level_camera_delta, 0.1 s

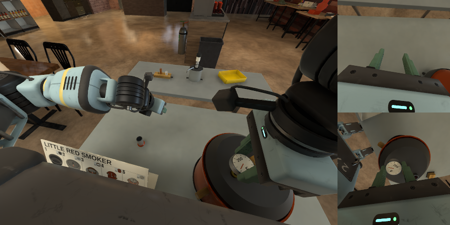R 149 235 70, 0 100 -1, 29 1 96, 42. L -46 361 339, 26 82 51, 89 0 -45, 52. Base. Head 12 49. Camera 626, 0 75 66, 100 0 0

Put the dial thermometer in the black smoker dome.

R503503499500500500490 L500500500500500500500
